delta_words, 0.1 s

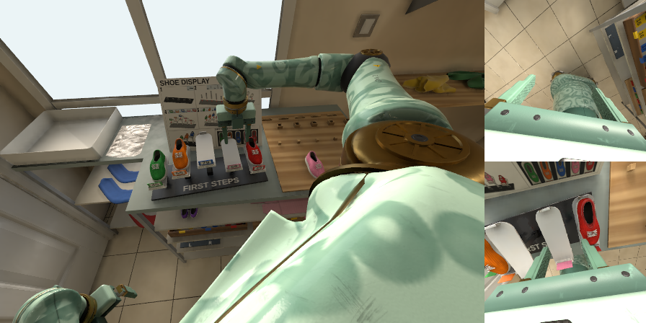R -19 411 458, 0 100 1, 99 0 15, 60. L -354 642 5, 0 100 0, 65 0 76, 110. Base. Head -50 49. Camera 1410, 0 76 65, 100 0 0

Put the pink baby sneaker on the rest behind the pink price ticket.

R right 56 down 11 away 4 cw 1 L right 0 B500500500
